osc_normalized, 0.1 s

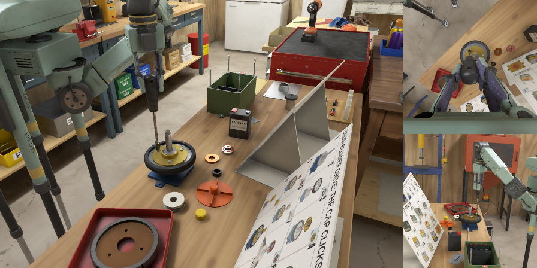R 564 -122 283, 0 1 -100, 82 58 0, 31. Base. Camera 856 -794 570, -20 83 -53, 98 22 -2

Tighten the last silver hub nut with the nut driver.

[-0.007, -0.004, 0.003, 0.009, -0.005, 0.346, 0.63, 0.000, 0.000, 0.000]
